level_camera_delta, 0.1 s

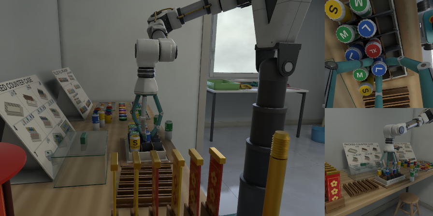R -53 273 798, 0 100 -3, 82 -2 -57, 27, tips 0 -19 199, 17 10 199, -19 11 199. Base. Camera 349, 0 21 98, 100 -2 0

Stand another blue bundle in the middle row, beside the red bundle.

R500502500500500500501t500499500i501500500m499500500 B500500500
